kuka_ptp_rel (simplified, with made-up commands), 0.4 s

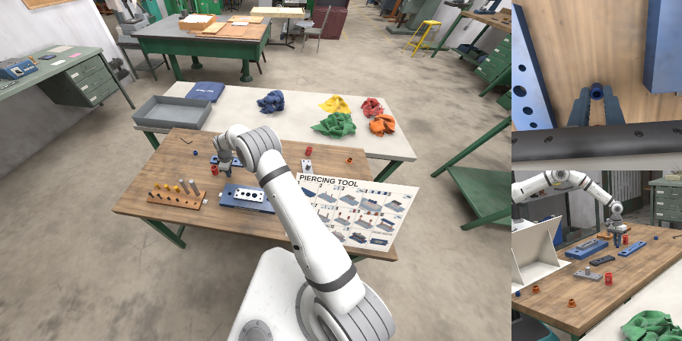R joints -55 62 69 0 49 130, 442 554 26, 0 -1 -100, -96 -27 1, 17. Torso joints 582. Base. Camera -8 182 766, 56 26 -79, 42 -91 0

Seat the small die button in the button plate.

PTP_REL {A1 0.00, A2 -5.45, A3 4.96, A4 -0.01, A5 0.50, A6 -1.49}
GRIP(1.4)
